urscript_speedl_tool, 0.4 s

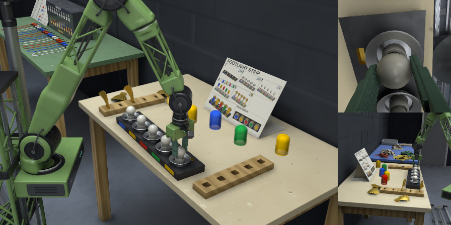R 45 884 1416, 0 100 0, -75 0 -66, 42. Base. Camera 959, 0 44 90, 100 0 0

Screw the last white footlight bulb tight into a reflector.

speedl(in_tool([-0.002, 0.001, 0.001, -0.02, -0.01, 1.56]), a=5)
rq_move(159)
set_base([0.000, 0.000, 0.000])
